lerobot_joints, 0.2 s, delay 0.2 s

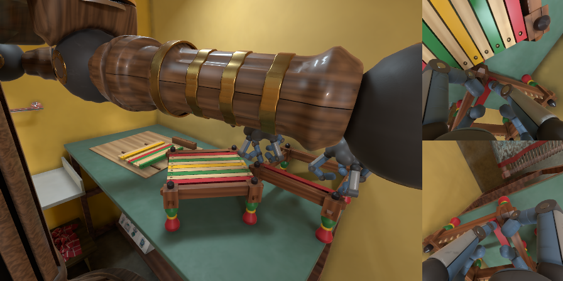R joints 98 89 -94 102 86 -81 -93, 503 -714 169, 9 -2 -100, -13 99 -4, 14, tips 0 1 178, 34 0 132, 0 34 132, -34 0 132. L joints -31 86 -90 56 77 -85 -35, 560 -444 169, 17 -3 -99, 53 85 7, 15, tips 0 0 178, 34 0 132, 0 -34 132, -34 0 132. Torso joints 301. Base. Camera -152 -633 517, 81 47 -37, 51 -86 3
{"right_j1.pos": 97.7, "right_j2.pos": 88.8, "right_j3.pos": -94.5, "right_j4.pos": 101.7, "right_j5.pos": 85.8, "right_j6.pos": -80.9, "right_j7.pos": -93.2, "right_grip.pos": 7, "right_thumb_x.pos": 0.0, "right_thumb_y.pos": 0.6, "right_thumb_z.pos": 178.5, "right_index_x.pos": 34.0, "right_index_y.pos": 0.3, "right_index_z.pos": 131.8, "right_middle_x.pos": -0.1, "right_middle_y.pos": 34.4, "right_middle_z.pos": 131.9, "right_ring_x.pos": -34.4, "right_ring_y.pos": 0.1, "right_ring_z.pos": 131.9, "left_j1.pos": -30.5, "left_j2.pos": 86.4, "left_j3.pos": -90.5, "left_j4.pos": 56.0, "left_j5.pos": 77.5, "left_j6.pos": -85.2, "left_j7.pos": -35.0, "left_grip.pos": 7, "left_thumb_x.pos": 0.0, "left_thumb_y.pos": -0.2, "left_thumb_z.pos": 178.2, "left_index_x.pos": 33.7, "left_index_y.pos": -0.3, "left_index_z.pos": 132.2, "left_middle_x.pos": -0.2, "left_middle_y.pos": -34.4, "left_middle_z.pos": 132.0, "left_ring_x.pos": -33.8, "left_ring_y.pos": -0.1, "left_ring_z.pos": 132.0, "t1.pos": 301.4, "forward.pos": 0.0, "left.pos": 0.0, "turn_left.pos": 0.0}

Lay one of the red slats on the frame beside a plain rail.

{"right_j1.pos": 97.4, "right_j2.pos": 87.8, "right_j3.pos": -95.2, "right_j4.pos": 100.9, "right_j5.pos": 85.2, "right_j6.pos": -80.4, "right_j7.pos": -93.8, "right_grip.pos": 7, "right_thumb_x.pos": 0.0, "right_thumb_y.pos": 0.6, "right_thumb_z.pos": 178.7, "right_index_x.pos": 34.1, "right_index_y.pos": 0.3, "right_index_z.pos": 131.8, "right_middle_x.pos": -0.1, "right_middle_y.pos": 34.2, "right_middle_z.pos": 131.8, "right_ring_x.pos": -34.5, "right_ring_y.pos": 0.1, "right_ring_z.pos": 131.8, "left_j1.pos": -30.8, "left_j2.pos": 85.5, "left_j3.pos": -90.6, "left_j4.pos": 55.3, "left_j5.pos": 76.9, "left_j6.pos": -84.4, "left_j7.pos": -35.4, "left_grip.pos": 8, "left_thumb_x.pos": 0.0, "left_thumb_y.pos": -0.3, "left_thumb_z.pos": 177.9, "left_index_x.pos": 34.0, "left_index_y.pos": -0.4, "left_index_z.pos": 132.7, "left_middle_x.pos": -0.1, "left_middle_y.pos": -34.7, "left_middle_z.pos": 131.8, "left_ring_x.pos": -34.0, "left_ring_y.pos": -0.2, "left_ring_z.pos": 131.9, "t1.pos": 301.0, "forward.pos": 0.1, "left.pos": 0.1, "turn_left.pos": 0.0}
